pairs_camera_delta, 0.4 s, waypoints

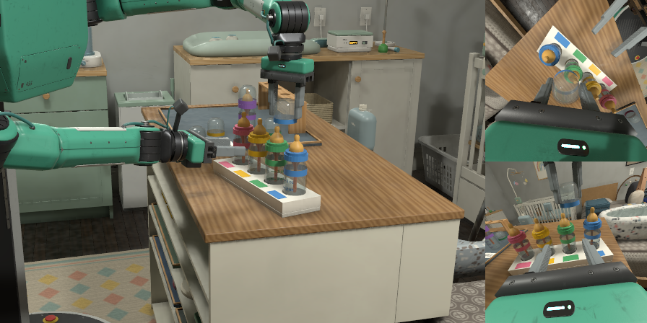R -23 -32 1478, 88 1 48, 46 27 -85, 64. L 97 -113 1491, -2 95 30, -84 -18 51, 52. Base. Camera 1385, 1 -95 -30

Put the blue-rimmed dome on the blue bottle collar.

R: position x=+0 y=+0 z=-1 rotation rx=-0.1 ry=-0.2 rz=+0.1 | L: position x=+21 y=+17 z=-54 rotation rx=-0.3 ry=+0.0 rz=-0.6 grip=-2 | base forward=+0 left=+0 turn_left=-0.1
